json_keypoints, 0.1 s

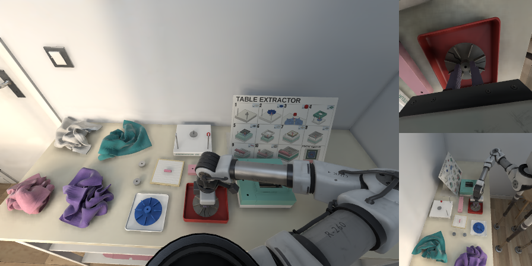R 532 -11 31, -1 1 -100, -100 -3 1, 22. Base. Head 2 46. Camera 251 3 677, 70 3 -72, 4 -100 0
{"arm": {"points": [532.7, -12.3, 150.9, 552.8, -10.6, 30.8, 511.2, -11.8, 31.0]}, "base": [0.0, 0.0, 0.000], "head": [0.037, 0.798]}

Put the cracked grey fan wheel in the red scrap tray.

{"arm": {"points": [532.6, -12.2, 150.9, 560.3, -10.4, 30.8, 503.7, -11.9, 31.0]}, "head": [0.036, 0.797]}
